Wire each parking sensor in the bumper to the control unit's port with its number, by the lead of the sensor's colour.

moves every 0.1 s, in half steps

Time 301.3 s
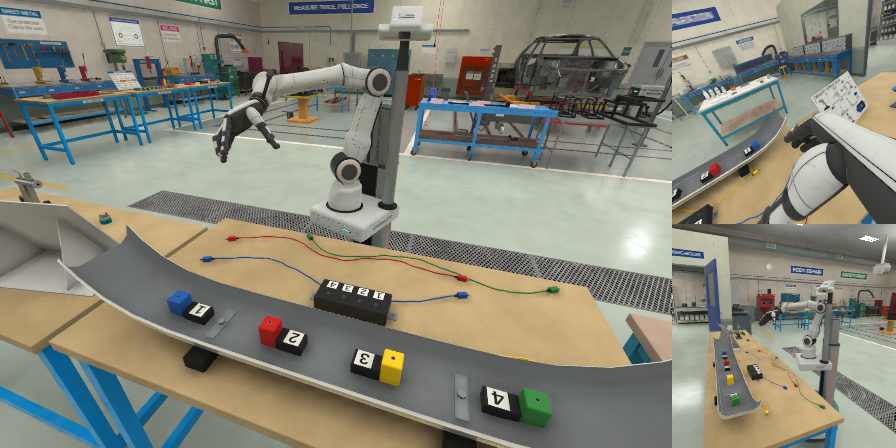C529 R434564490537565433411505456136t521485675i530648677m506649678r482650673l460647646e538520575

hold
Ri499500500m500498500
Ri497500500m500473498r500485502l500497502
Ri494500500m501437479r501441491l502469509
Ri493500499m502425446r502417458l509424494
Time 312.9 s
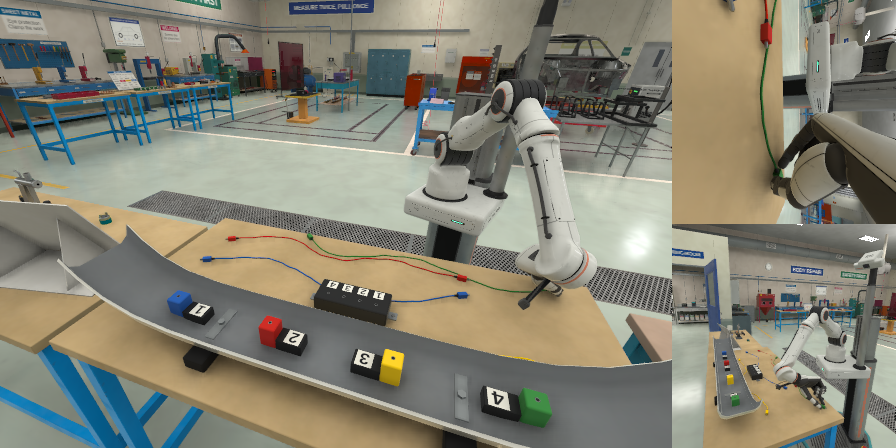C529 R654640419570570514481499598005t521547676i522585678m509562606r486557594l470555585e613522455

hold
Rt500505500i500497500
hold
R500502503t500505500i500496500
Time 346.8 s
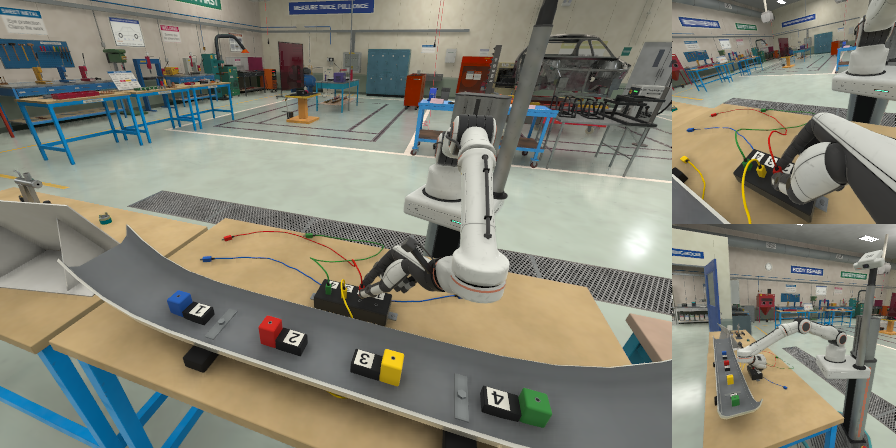C529 R521624395434574510515499599000t522552677i522582678m510564589r486561579l469559572e587542448

R493504503t502519493i503481493
R498502503t502517494i503483494
Rt501510497i502489497
hold
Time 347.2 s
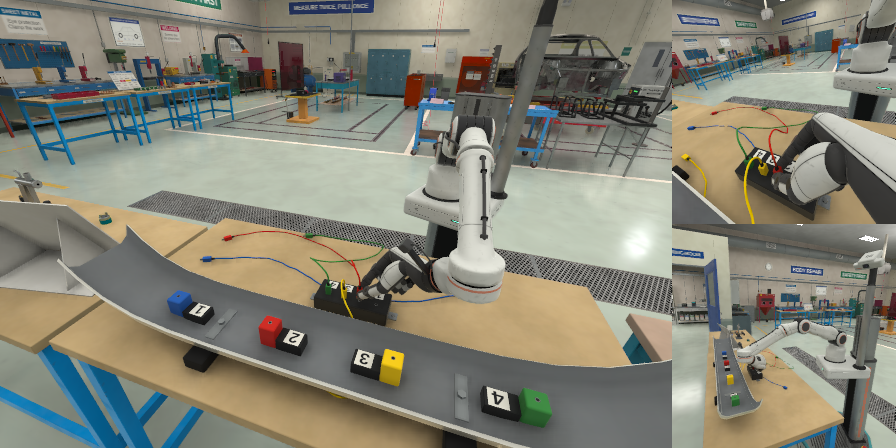C529 R520625395434574510514500599000t522553676i523582679m510564589r486561579l469559572e586543448

hold
R502500504i501488496
R502502504
R502504504
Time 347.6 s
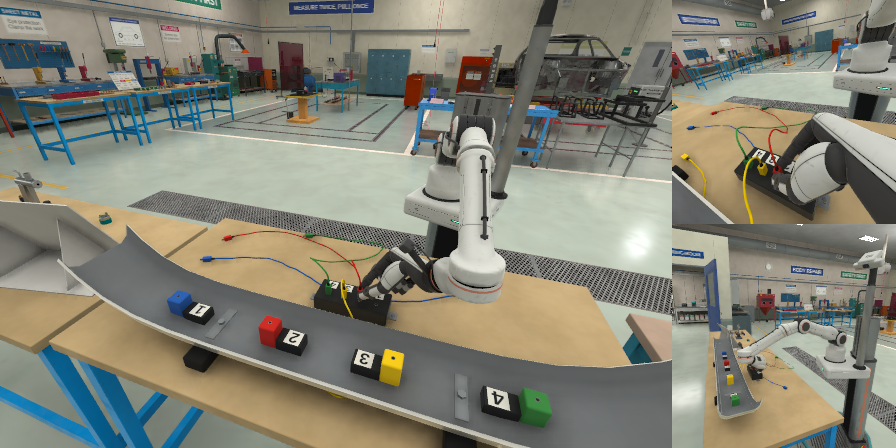C529 R520625395434574510514500599000t522552677i522582679m510564589r486561579l469559572e587542448

R499508504
R499510504
R498510503
R499512502t501513496i502486496
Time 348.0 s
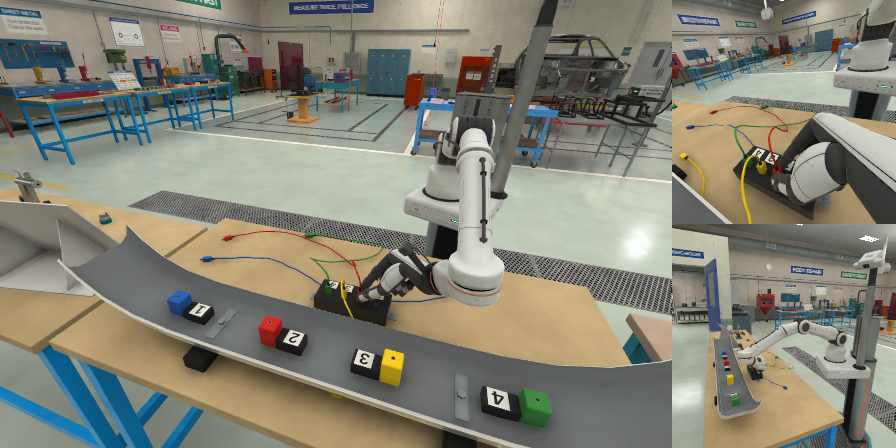C529 R520626395433574510514500599000t523552677i522582679m510564589r486561579l469559572e587543448

R498516503t501516495i503484495
R498518503t501518494i503482493
R498518503t501520493i504479492
R498514503t501522492i504477491
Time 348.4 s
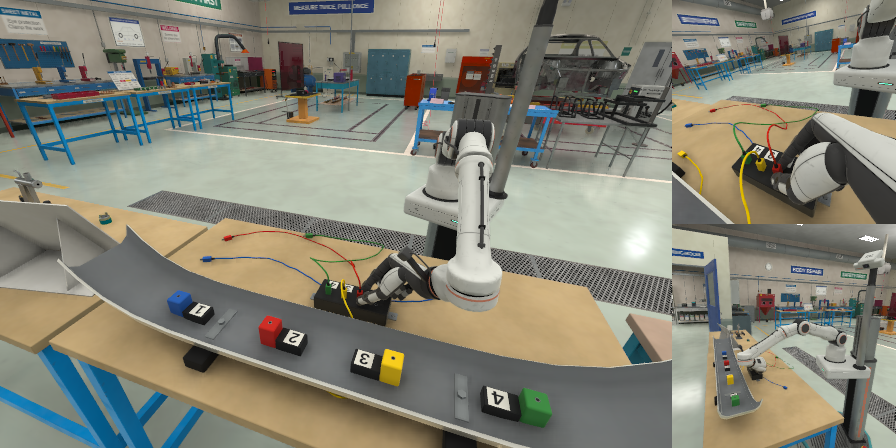C529 R520629395433574510515500599000t523552676i523582678m510564589r486561579l469559572e586545447

R498514503t501523492i504476491
hold
hold
R498502503
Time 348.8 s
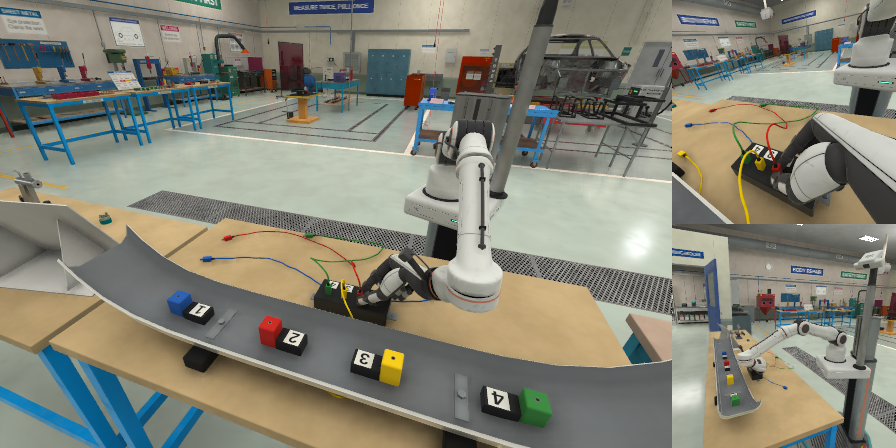C529 R520630395433574510514500599000t524553676i524582678m510564589r486561579l469559572e586545447

R499492502
R500490503
Rt501520493i503478492
Rt501522492i503477491
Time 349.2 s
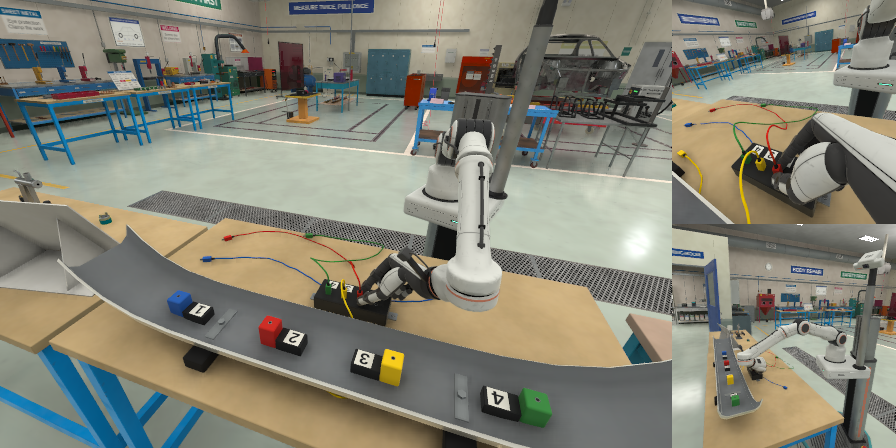C529 R520629395434574510514500599000t522553676i523582679m510564589r486561579l469559572e586545447

R500492503t502523491i503475490
Rt502517494i503481493
R500494503t501506498i501494498
R502496504t501500500i501501500
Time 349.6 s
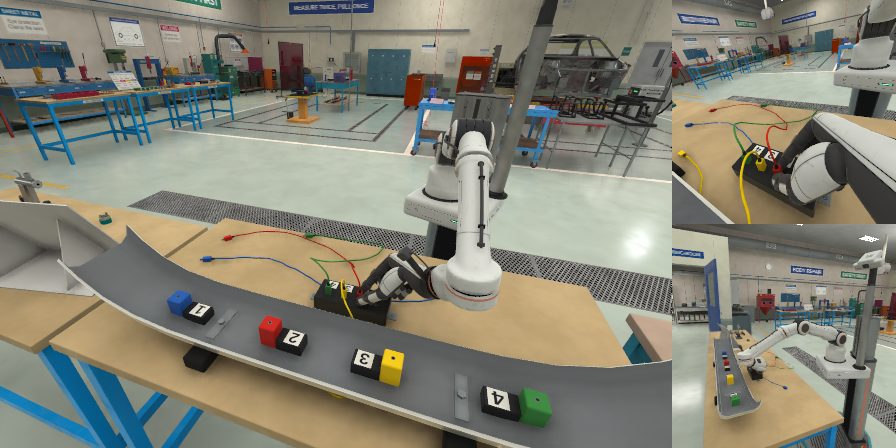C529 R520629395434574510514500599000t522552676i523582679m510564589r486561579l469559572e586545448

R502498504t501499500
Rt501498500i501502500
R497492505t501498500i500502500
R493482507t500497500i499503500
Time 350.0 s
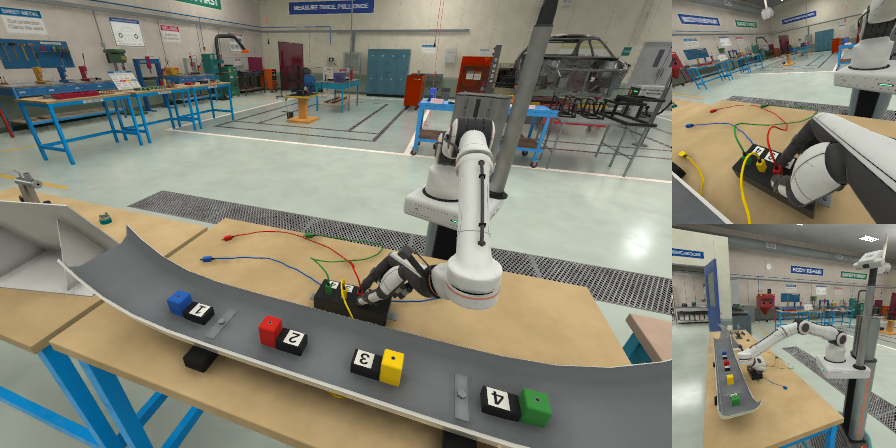C529 R520628396433574510514500599004t522549677i523585679m510564589r486561579l469559572e586544448

R495484507t500498500
Ri500501500
Rm500498504r500499502l501498503
Ri500499500m500499506r500499505l500499505
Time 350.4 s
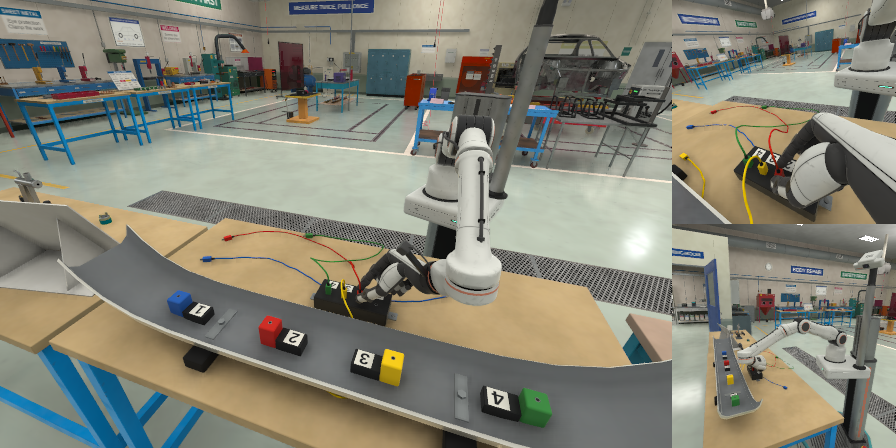C529 R519627396434574510514500599006t522548677i523587679m510562591r486560581l469558574e586543448

Rt499503500i499495499m499499516r500497514l501497512
Rt499505500i500493499
Ri500494500
Rt500501500i500499500
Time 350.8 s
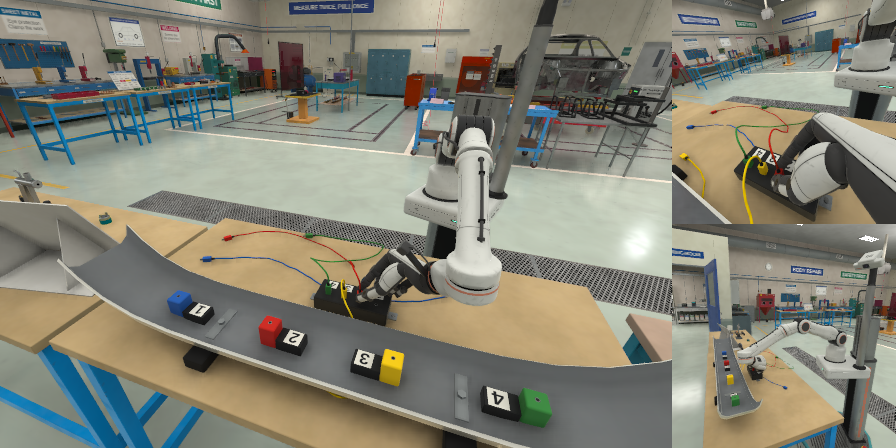C529 R519627396434574510514500599001t522550677i523582679m509562605r486557594l470555585e586543448

Rt500509497i501491497m500500498r500500498l500500498
Rt502519493i503483493m500499495r500500496l501500496
Rt502525490i504477490r500500496
Rt502524491m500500495r500500496l501501496
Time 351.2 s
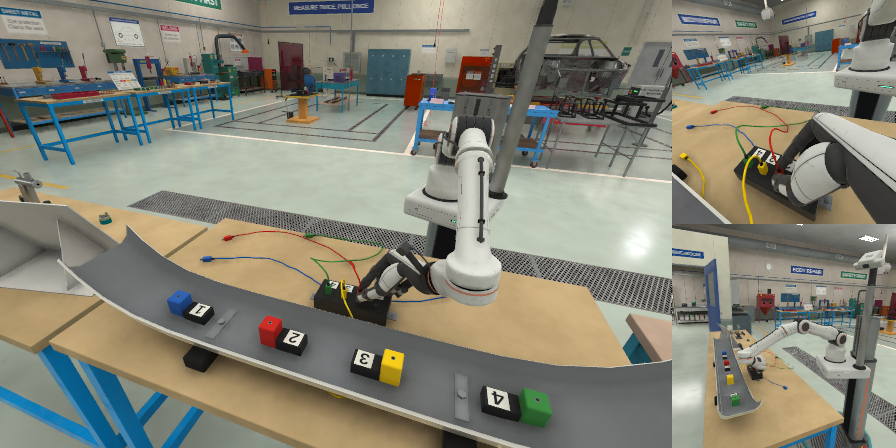C529 R519627396434574510514500599000t522551676i523580678m509561601r486557590l470556581e586543448

Rt502524491i504477491m500500495r500500496l501501496
Rr500501496
Rm500500496r500501496l500501497
Rm500500496r500501496l500501497
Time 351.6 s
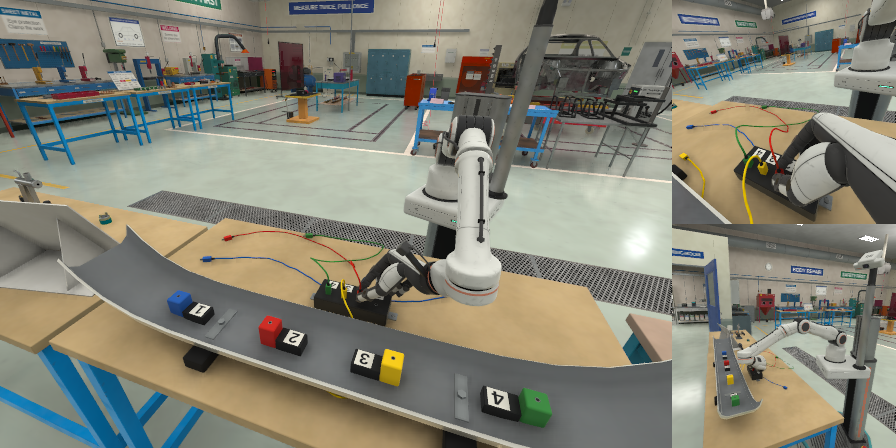C529 R519627396434574510514500599000t522552676i523580678m509562596r486558585l470557576e586543448

R498502503
R498506503m500500496r499501496l500501497
R499508502
R499512502t502524492m500501497r499502498l500501498
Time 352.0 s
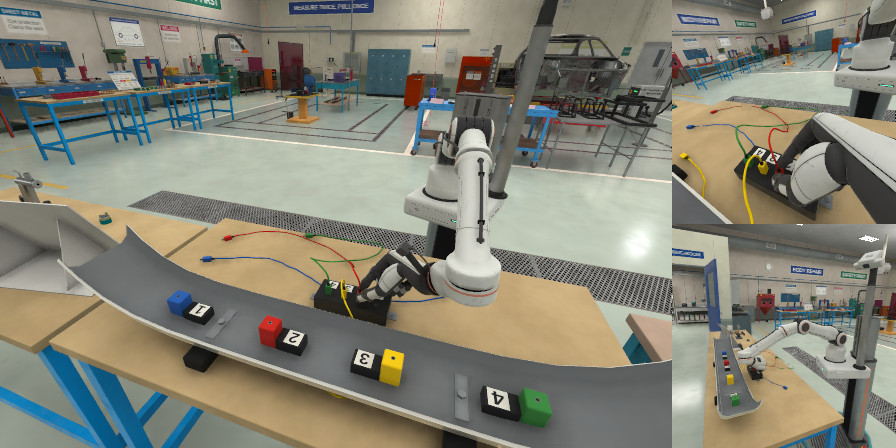C529 R519627396433574510515500599000t522552676i523581678m509562591r486559580l469559573e586543448

R498514503
R498514503m500502498r500502499l500501499
R497518505
R497520505
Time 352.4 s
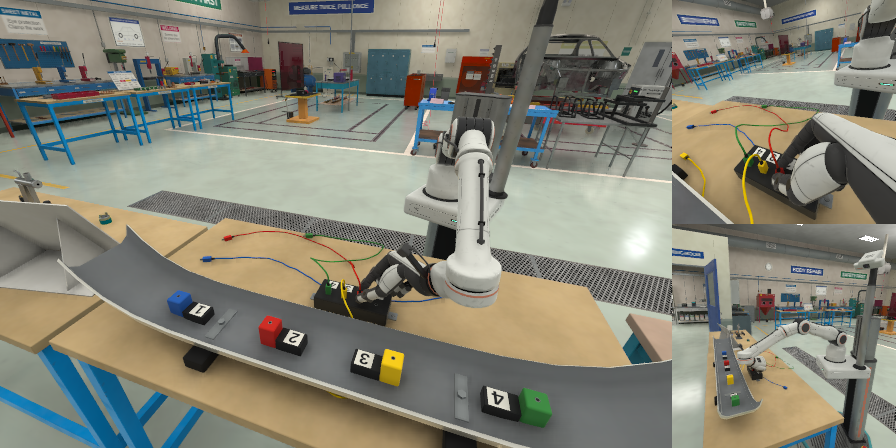C529 R519628396433574509514500599000t522552676i523581678m509564589r486561579l469560572e586544448

R497522505
R497524505
R494524505
hold
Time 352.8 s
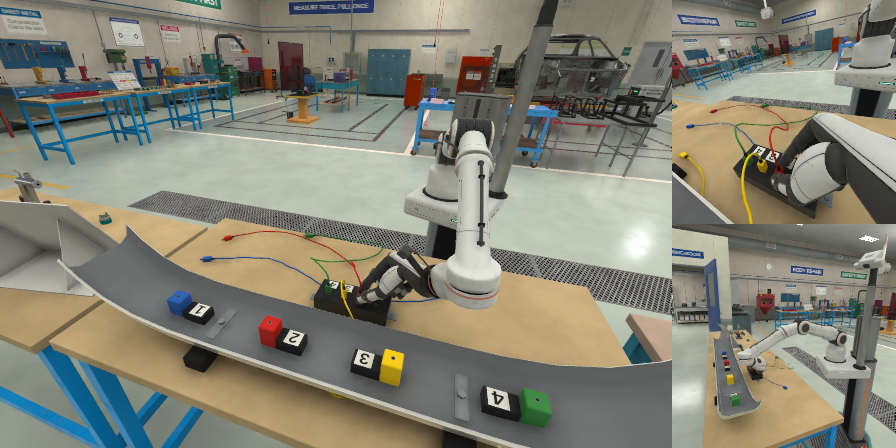C529 R519628396433574509514500599000t523552676i523581678m509565589r486561579l469560572e586545448

R497508505
R499496504
R499494504
hold
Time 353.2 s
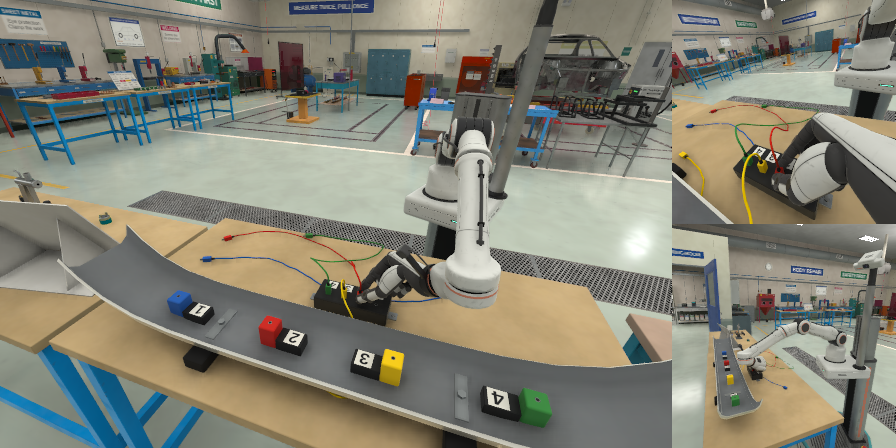C529 R519628396434574510514500599000t522552676i523581678m509565589r486561579l469560572e586544448

hold
hold
R498498503
hold
R499496504
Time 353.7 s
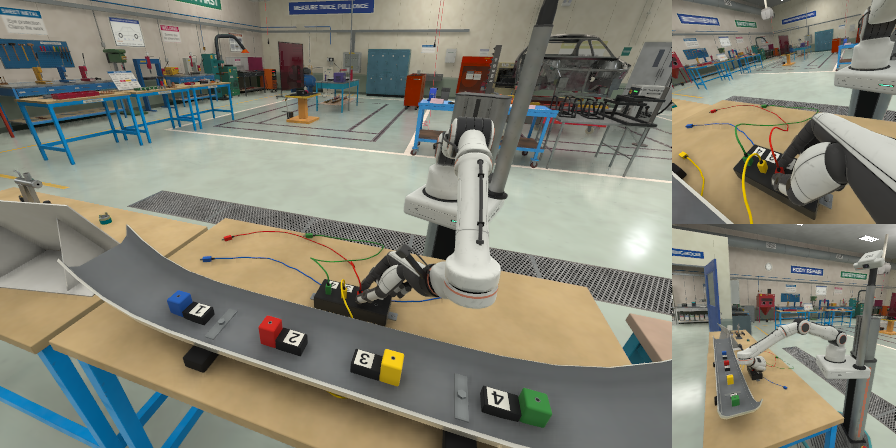C529 R519628396434574510514500599000t522552676i523581678m509565589r486561579l469560572e586544448

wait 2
R499498504t502519494i503482494
R499500504t501506498i501494498
Rt500499500i500501500
R502498501t500499500i500501500
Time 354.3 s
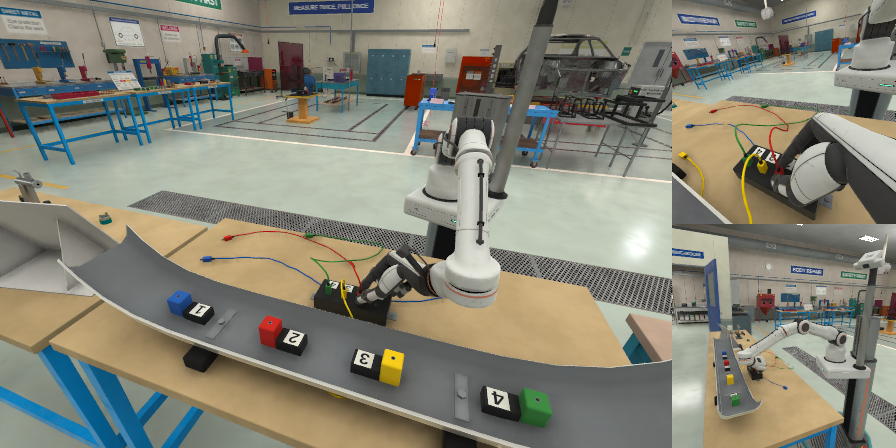C529 R519628396434574510514500599002t522550677i523582678m509564589r486561579l469560572e586543448

R517480500t500499500i500502500
R534458500500500497500t500498500i500502500
R546440515495500489500
R543436536491502479500m500500503r500499502l500499502
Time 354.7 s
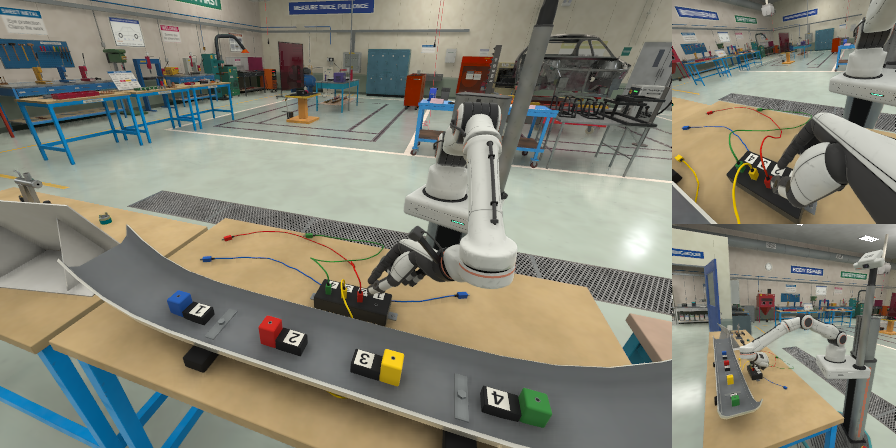C529 R527619397437578508514502599005t522548677i523584678m509564589r486561580l468560572e589535451

R531442549487506474500i499502500m500498509r500497509l501497507
R521452554483512468500t499500500m500499506r500499507l501498505
R511464557481516467500m500499509r500499504l501498508
R506468558482518470500m499501505r500500503
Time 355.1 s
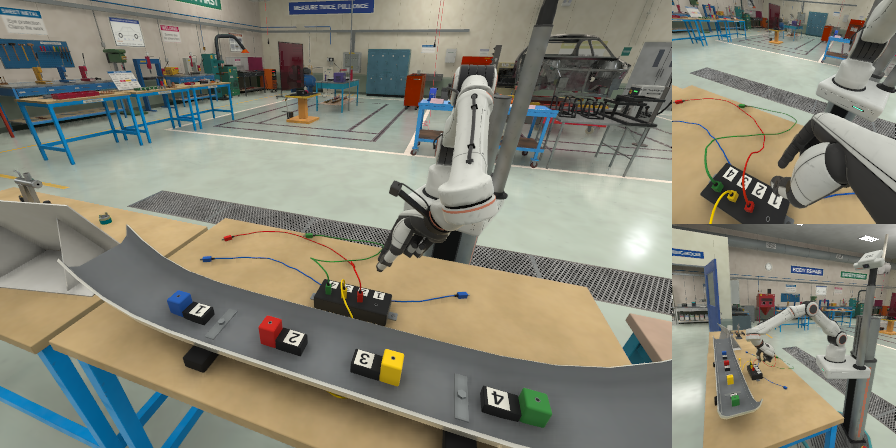C529 R532610408456590501524510597005t521547677i522586678m509562600r486558587l469556581e588515464

R501474557481518472500m500500503l501499505
R496480558480520473500m500500503r500500503
R490484559480524476500m500500503r500500503
R488488555479524478500r500500503
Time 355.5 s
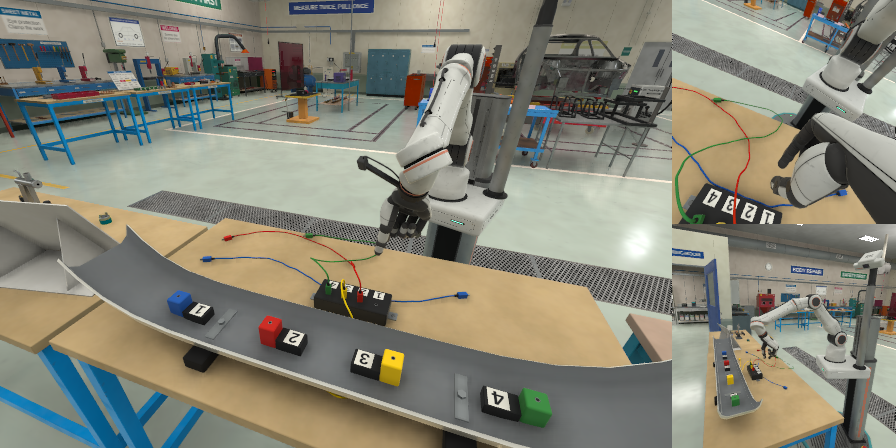C529 R532607420473596492541519589006t521547677i522586678m509563603r486558592l470556584e584504477

R486492554481524479500m500499502r500499502l500500501
R486494554479526481500r500499502
R484496550480528483500
R484496550480528483500
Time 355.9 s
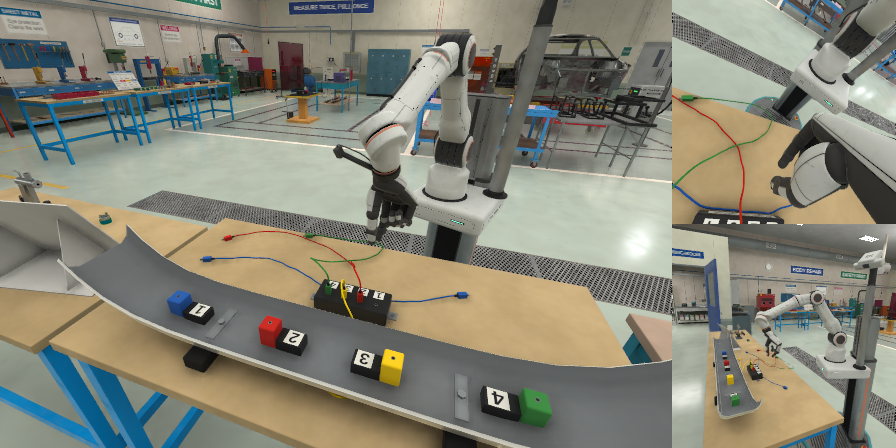C529 R529606430484597481561525575005t521547677i522586678m509562605r486557594l469556585e580498489

R484498550480528483500
R485500548480528486500
R485500546481530489500
R485500546481530489500
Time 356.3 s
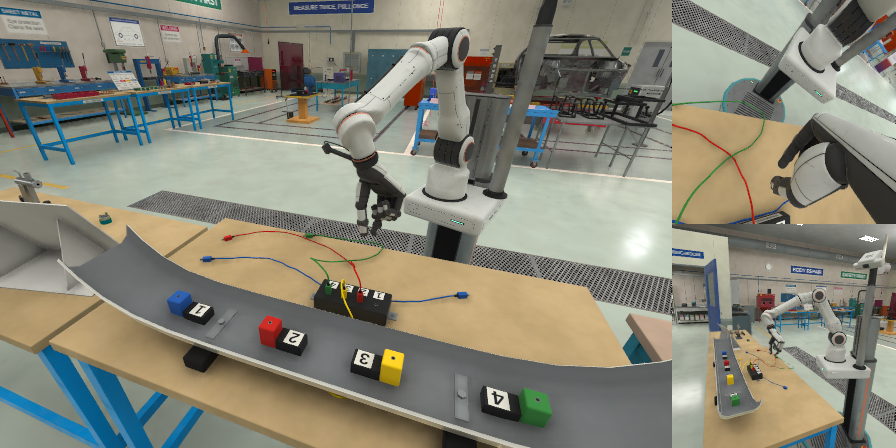C529 R526606439488595470579528555005t521547677i522586678m509562605r486557594l469556585e579493500

R485502546483530490500
R483502544483530490500
R484504543481532492500
R486504541483532493500
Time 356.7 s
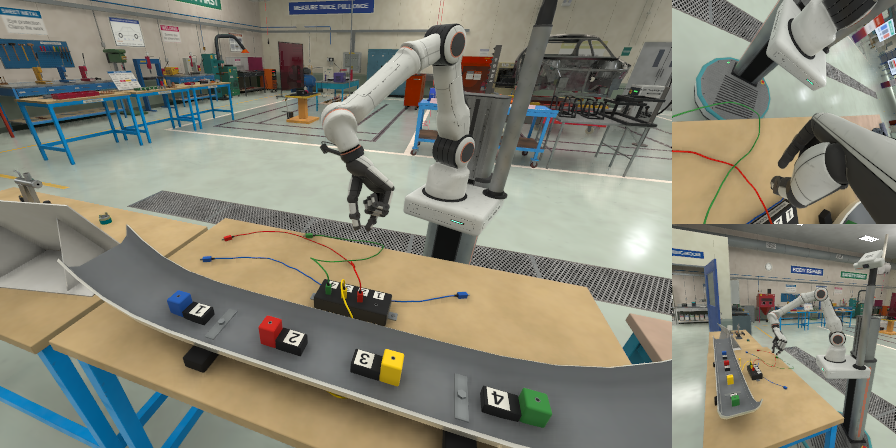C529 R522607448486591460591527530005t521547677i522586678m509562605r486557594l469556585e578491508

R486504541485532494500
R486504541485532494500
R487508540483534496500
R485508538483534496500
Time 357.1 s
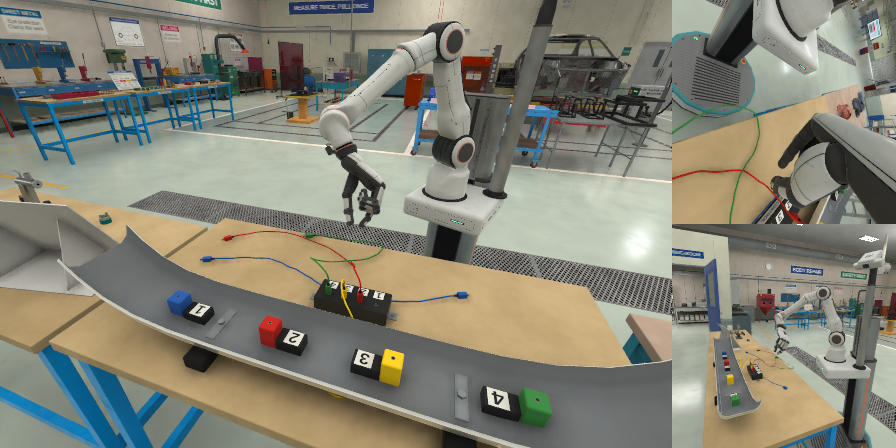C529 R518609456479586454597525503005t521547677i522586678m509562605r486557594l469556585e580489515

R483508537485534494500
R485506536486532495500
R485508536487534498500
R486510534487534498500
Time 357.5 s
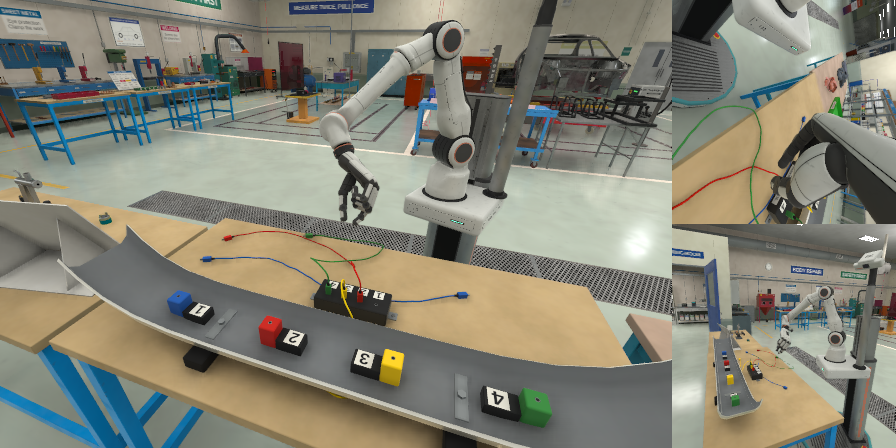C529 R514610463469582451595520475005t521547677i522586678m509562605r486557594l469556585e581488521

R484510533488534496500
R481510533490534497500
R480512532490536497500
R480514532488536499500
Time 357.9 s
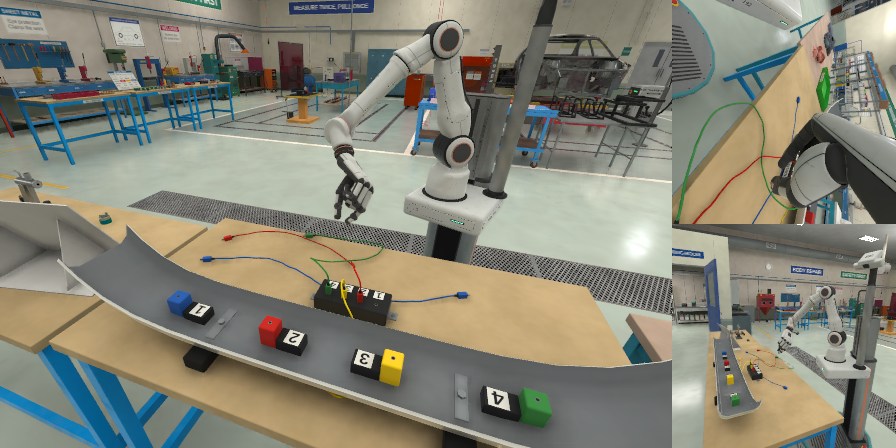C529 R508613470459579454585514449005t521547677i522586678m509562605r486557594l469556585e582487525

R480514532490536500500
R480514532491536499500
R478516531491536499500
R475518532491536499500
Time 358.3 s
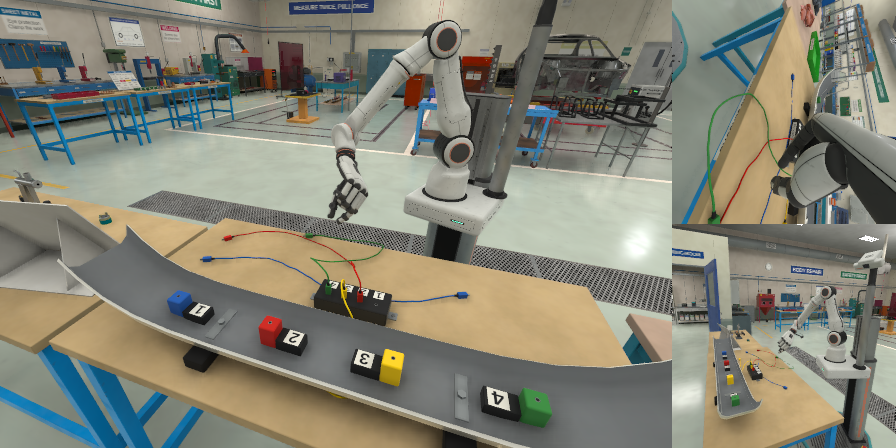C529 R502617477448576461567508426005t521547677i522586678m509562605r486557594l469556585e582487527

R474518530494536498500
R474518530494536498500
R472518529494536498500
R470522532494538498500
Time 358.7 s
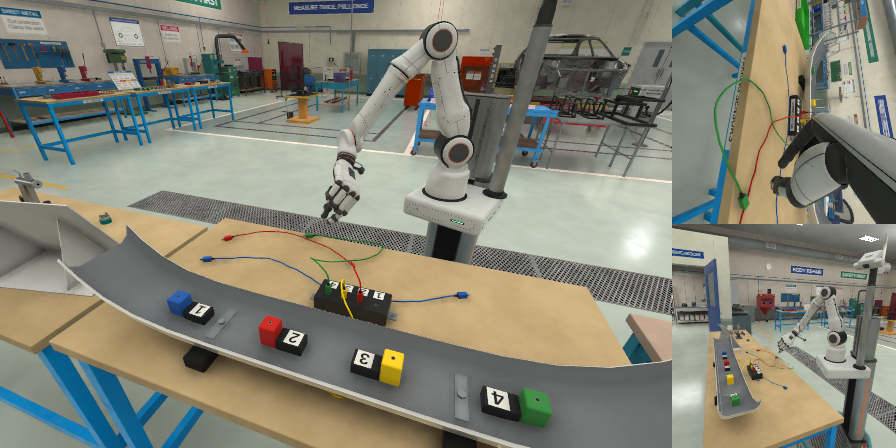C529 R495621485441576473544502410005t521547677i522586678m509562605r486557594l469556585e580488529

R466524530497538498500
R467528526498534496500
R475524514500526497500
R483516507500518500500
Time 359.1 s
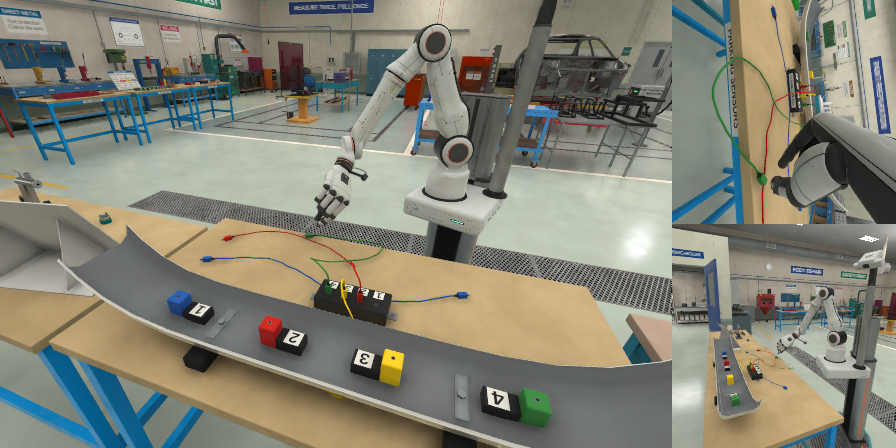C529 R489627490439578485524500403005t521547677i522586678m509562605r486557594l469556585e576489530

R494508501
R498502499500502500500
hold
hold
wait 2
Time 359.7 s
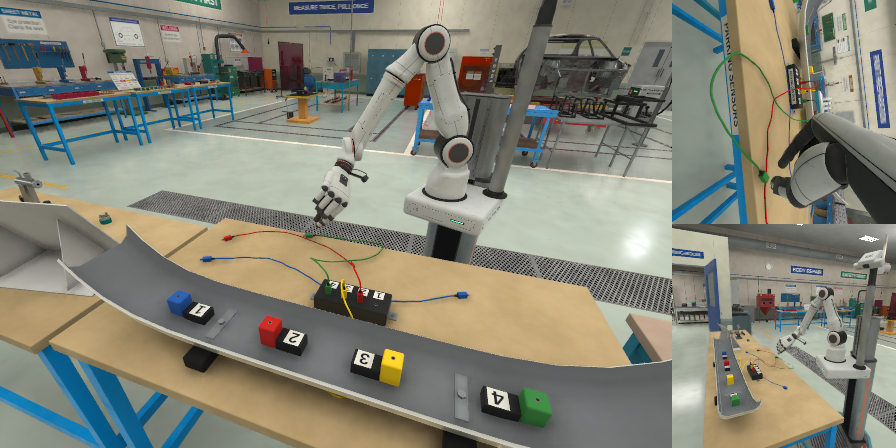C529 R488628490439578487520500402005t521547677i522586678m509562605r486557594l469556585e575490530

hold
R501500498
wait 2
R503498500
hold
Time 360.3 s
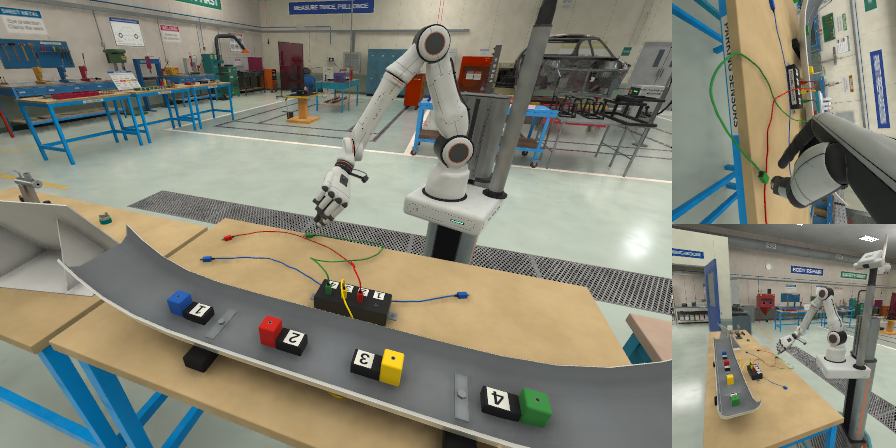C529 R488628490439578487520500402005t521547677i522586678m509562605r486557594l469556585e575490530

R498502499
R487524494
R476544488500502503500
R474550489
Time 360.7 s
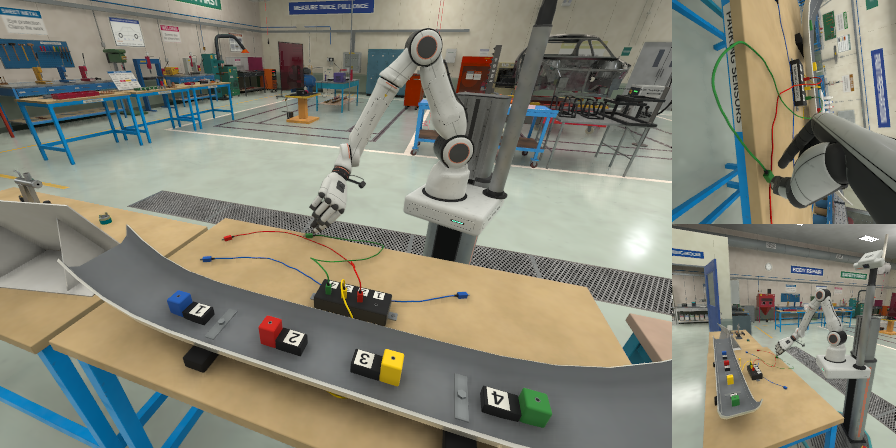C529 R484634488438578488519500402005t521547677i522586678m509562605r486557594l469556585e569492529

R480540493
R490526497500500500500
R497514500
R500506500
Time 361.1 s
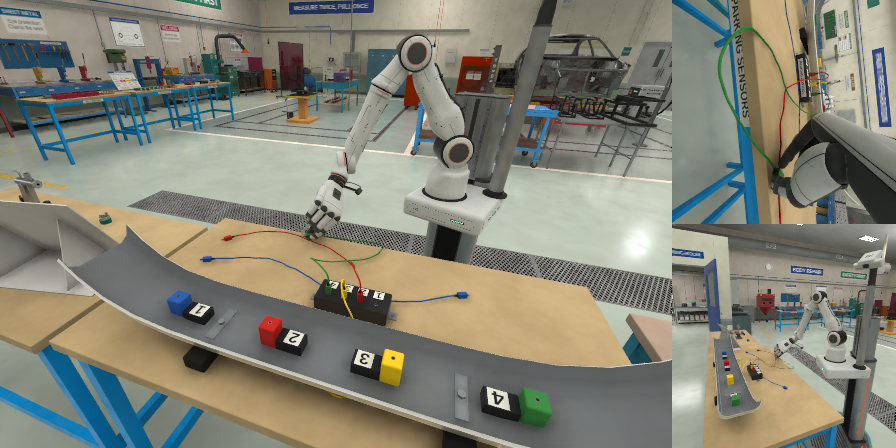C529 R482640488438578488519500402005t521547677i522586678m509562605r486557594l469556585e561497528

R503504500
hold
hold
Rt500505500i500495500
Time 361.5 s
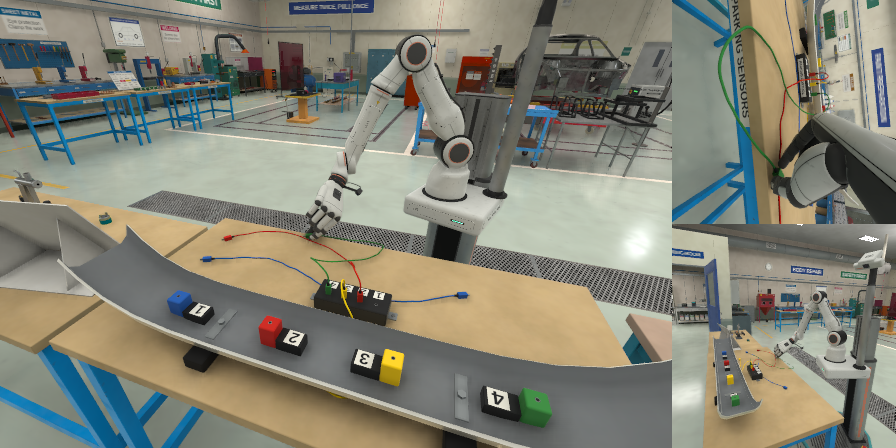C529 R482640487438577488519500402005t521548677i522585678m509562605r486557594l469556585e561497528

hold
Rt500505500i501494500
Rt500501499i500497499
R500504503t501508497i502491497m500500498r500500498l501500498
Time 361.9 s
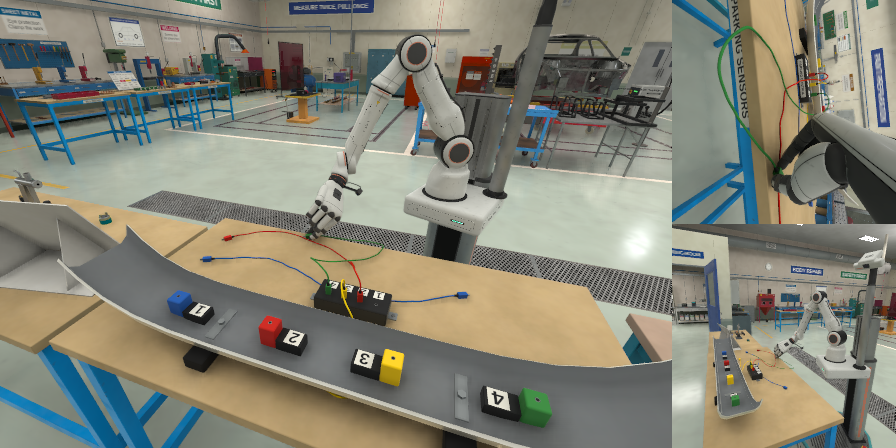C529 R482640487438577487519500402001t521551677i522583679m509562605r486557594l469556585e561497528

Rt502515495i503484494m500499495r500500496l501501496
Rt502519494i503480493r500500496
Ri503481493m500500495r500500496l501501496
Rm500500495r500500496l501501497
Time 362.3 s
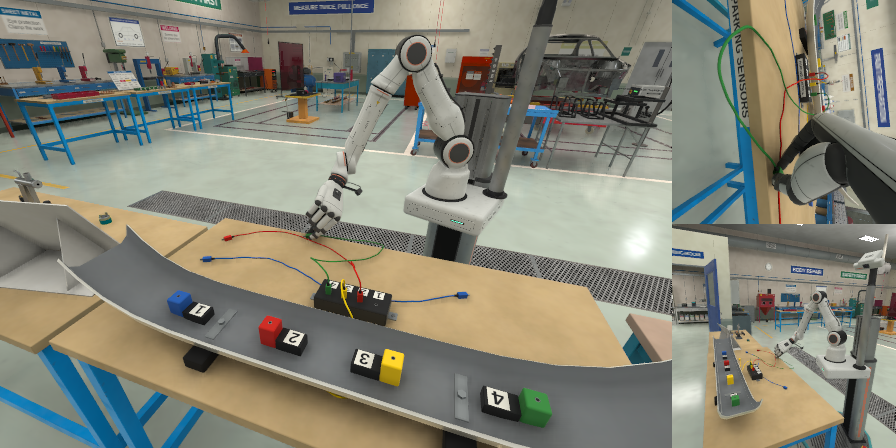C529 R482640487438577488519500402000t521553676i522582678m509562599r486557588l470557580e561497528

Rr500500496l501501497
Rm500500496r500501496l500501497
Rt502517494m500500496r500501496l500500497
Rm500500496r499501496l500501497
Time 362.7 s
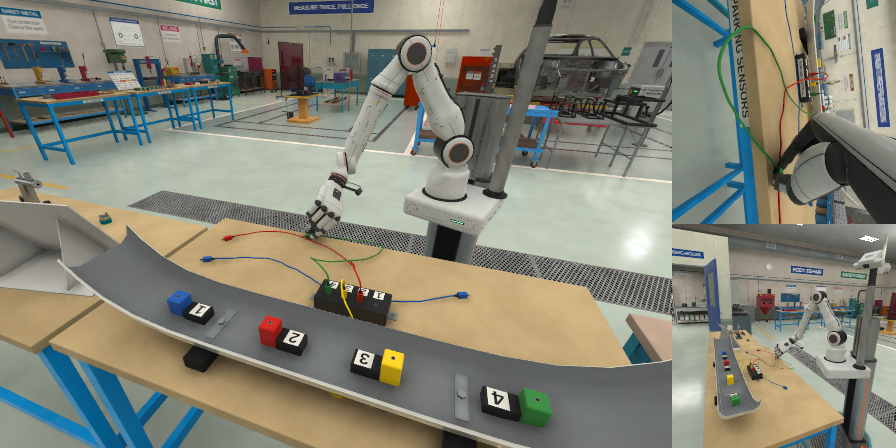C529 R482640487438577488519500402000t521553676i522582678m509562594r486558583l470558576e561497528

R506490502502500501500m500501496r499501496l500501497
R512464501501500506500
R517436490502494511500t502514495i503484494m500501497r500502498l500501498
R522424472504484515500t501509498i502490497m500501498
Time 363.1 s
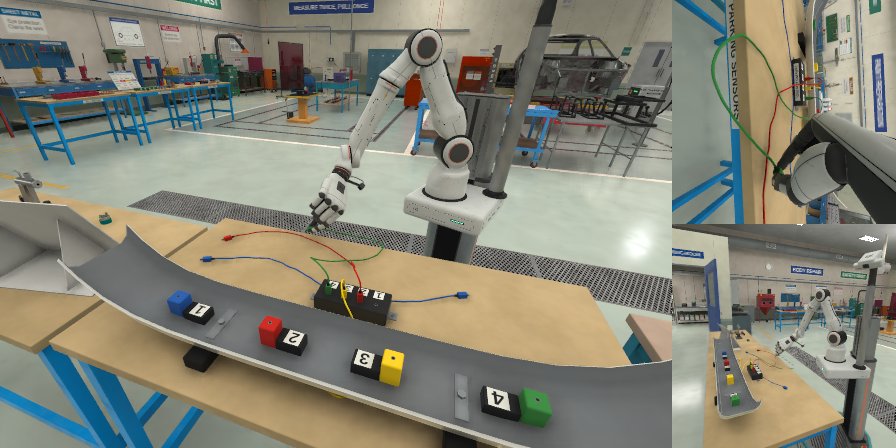C529 R484630486434574486522502403000t521552676i523581678m510563590r486560580l469559573e569493528

R524426458504474515500t501511497i502488496r500502499
R525430451504468515500t501514496i502487496
R523438450506466516500t501516495i502485495
R523442450507466515500t502518494i503483494
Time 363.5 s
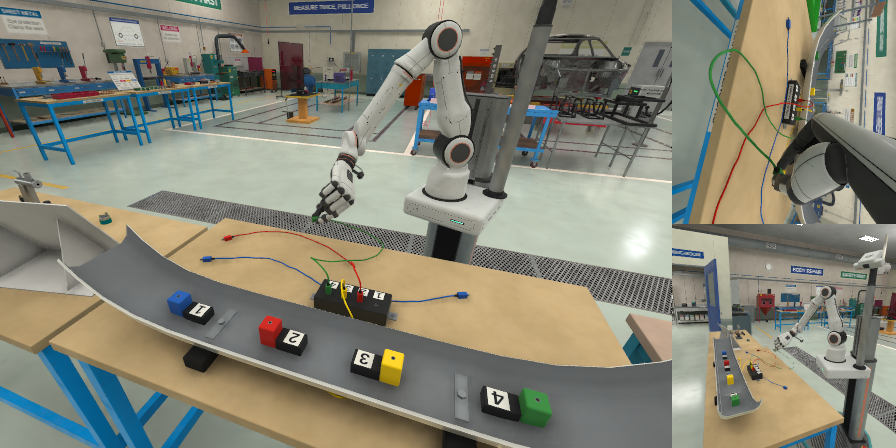C529 R489615475430566473543510411000t521552676i523582678m510564589r486561579l469560572e582487527

R520444451507466515500t502518494i503482494
R519446452507466515500i503482493
R520448455508466516500
R520450455508466516500
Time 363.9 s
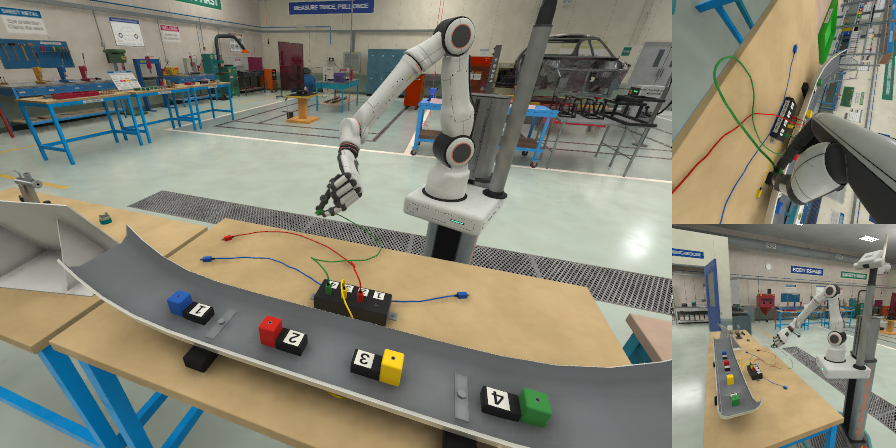C529 R494603464430559460562522425000t521552676i523581678m510564589r486561579l469560572e590485526

R518450454510466514500
R518452454510468514500
R520454455510468514500
R521456453510466514500
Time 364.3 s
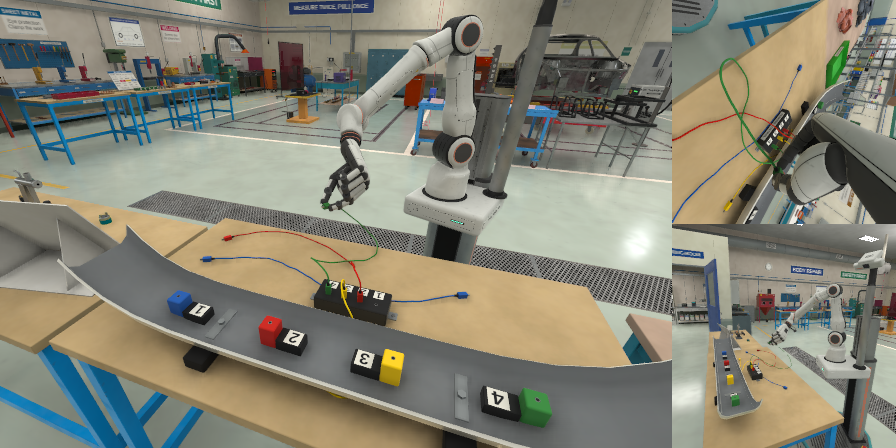C529 R499593454435555447575535444000t521552676i523581678m510564589r486561579l469560572e596484526

R521458453510466514500
R521460453511468515500
R523462453511468515500
R523464453512468514500
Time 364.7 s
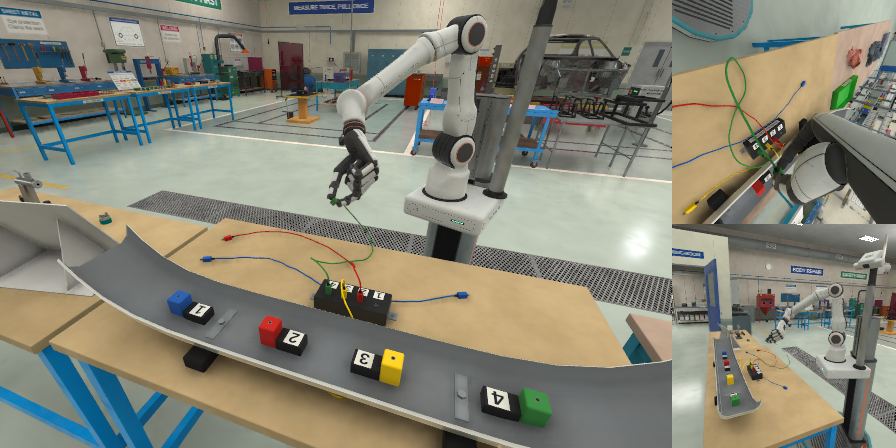C529 R504585443443553437581549468000t521552676i523581678m510564589r486561579l469560572e599484525

R523466453512468514500
R525468451511468515500
R527470451511470515500
R529470449512470514500t503518494
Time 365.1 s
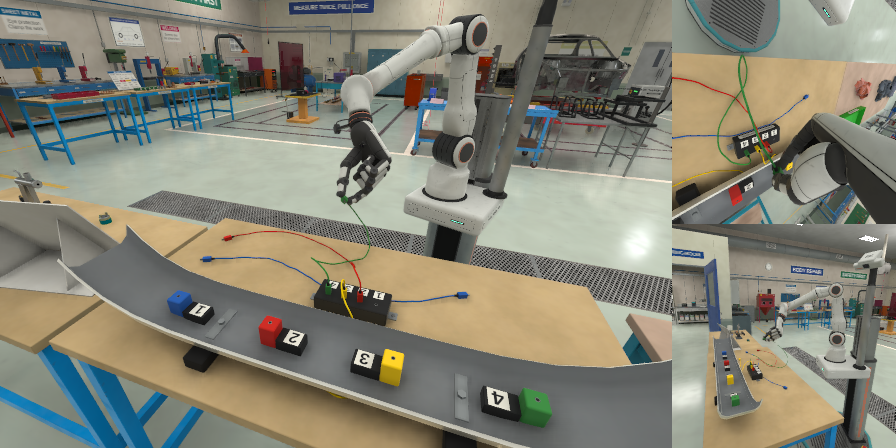C529 R510578432453553430579560492000t521552676i523581678m510564589r486561579l469560572e599484524

R530472448512470514500
R530476448514468515500
R531476449513470516500
R532476447513470516500
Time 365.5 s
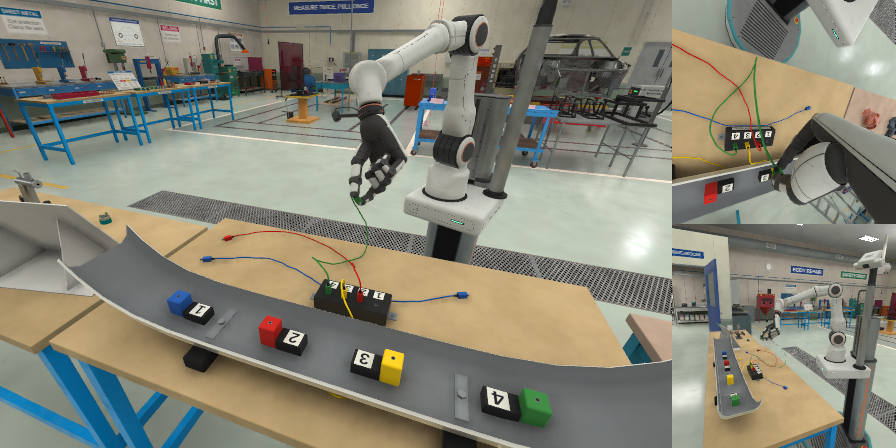C529 R518573420463556426570569517000t522552676i523581678m510564589r486561579l469560572e598484521

R534480448513470516500
R534482445513470516500
R538484443513472516500
R538484443515472518500
